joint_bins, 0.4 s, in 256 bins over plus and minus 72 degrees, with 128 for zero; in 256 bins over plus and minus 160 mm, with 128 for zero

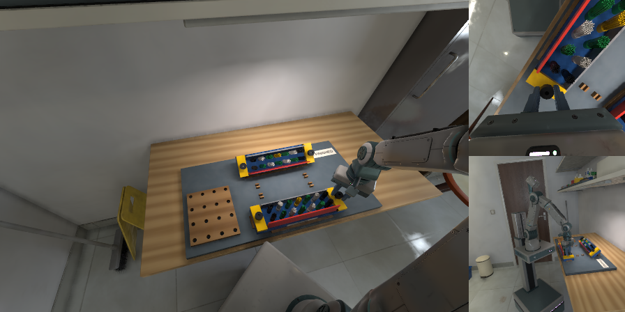R joints 4 22 20 121 -12 39 -160, 463 98 83, 0 0 -100, -8 100 0, 27. Torso joints 483. Base. Head 40 50. Camera -18 200 670, 49 41 -77, 64 -77 0

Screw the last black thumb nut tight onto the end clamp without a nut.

118 128 117 128 134 126 173 2 128 128 128 128 128 128
